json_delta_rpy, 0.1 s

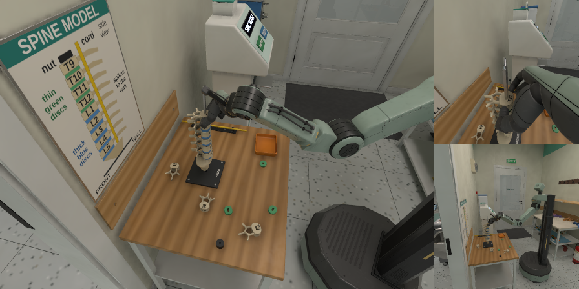R 744 388 307, 56 22 -80, 39 -92 1, 25, tips 22 26 129, 22 86 130, 8 54 76, -14 51 67. Base. Camera 319 886 825, 43 -57 -71, -80 -59 -1

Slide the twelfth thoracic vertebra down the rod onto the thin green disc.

{"arm": {"grip": 0.24, "thumb": {"thumb_x": 0.0, "thumb_y": -2.2, "thumb_z": 0.0}, "index": {"index_x": 0.1, "index_y": 2.1, "index_z": -0.1}}}
